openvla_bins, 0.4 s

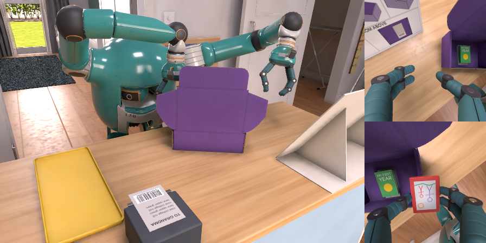R -29 -58 945, -5 93 36, -99 -9 10, 51, tips 0 -33 145, 12 34 146, -12 35 146. L 327 -113 966, -21 97 9, -98 -21 -3, 42, tips 0 30 146, 12 -29 146, -12 -29 146. Base. Camera 1269, 3 -91 -42

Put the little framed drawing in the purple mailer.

202 150 123 128 112 120 73 128 128 128 128 128 128 128 128 128 128 128 128 128 128 128 85 128 128 128 128 128 128 128 128 128 128 128 128
